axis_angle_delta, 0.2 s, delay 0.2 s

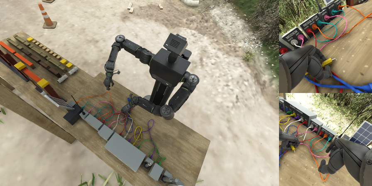R 392 -346 173, -3 26 -97, 100 9 0, 15, tips 14 20 90, 14 59 92, 6 37 62, -8 34 55, -18 33 50. L 424 -173 1, -7 -23 -97, -95 32 0, 8, tips 14 -24 91, 15 -51 92, 5 -36 62, -8 -34 55, -18 -33 50. Base. Camera 848 160 1182, -48 -23 -85, -56 82 9

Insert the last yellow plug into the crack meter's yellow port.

right position: 0.0 0.0 0.0; thumb: 0.0 -0.1 0.1; middle: 0.0 0.0 0.0; little: 0.0 0.0 0.0
left position: 0.0 0.0 0.0; rotation: -0.28 -0.95 -0.15 0.1; gripper: 0.0; thumb: 0.2 -1.5 -0.7; index: 0.3 1.5 -0.8; middle: 0.0 0.0 -0.2; ring: 0.0 0.0 -0.2; little: 0.0 0.0 -0.2
base: 0.0 0.0 0.0
